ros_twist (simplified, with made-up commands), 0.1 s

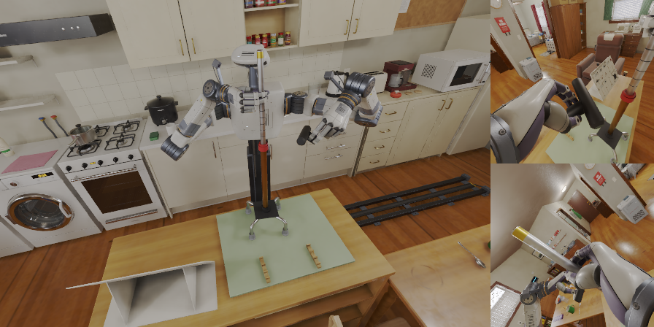R 481 25 667, 7 100 0, 100 -7 0, 0, tips 18 44 123, 22 55 122, 5 54 119, -9 37 76, -22 39 59. L 538 187 525, -9 -51 -86, -92 38 -13, 23, tips 15 -27 124, 24 -65 125, 6 -65 125, -10 -43 56, -22 -42 51. Base. Camera 1212 -19 927, -80 -5 -59, -1 100 -8

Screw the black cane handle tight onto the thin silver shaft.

right_twist: {linear: {x: 0.000, y: 0.000, z: 0.000}, angular: {x: 0.00, y: 0.00, z: 0.00}}
right_gripper: {position: 0.000}
right_thumb: {thumb_x: 0.000, thumb_y: 0.000, thumb_z: 0.000}
right_index: {index_x: 0.000, index_y: 0.000, index_z: 0.000}
right_middle: {middle_x: 0.000, middle_y: 0.000, middle_z: 0.000}
right_ring: {ring_x: 0.000, ring_y: 0.000, ring_z: 0.000}
right_little: {little_x: 0.000, little_y: 0.000, little_z: 0.000}
left_twist: {linear: {x: -0.021, y: -0.032, z: 0.230}, angular: {x: -0.38, y: 0.20, z: 0.39}}
left_gripper: {position: 0.008}
left_thumb: {thumb_x: 0.000, thumb_y: 0.000, thumb_z: 0.000}
left_index: {index_x: 0.000, index_y: 0.000, index_z: 0.000}
left_middle: {middle_x: 0.000, middle_y: 0.000, middle_z: 0.000}
left_ring: {ring_x: 0.000, ring_y: 0.000, ring_z: 0.000}
left_little: {little_x: 0.000, little_y: 0.000, little_z: 0.000}
cmd_vel: {linear: {x: 0.000, y: 0.000}, angular: {z: 0.00}}
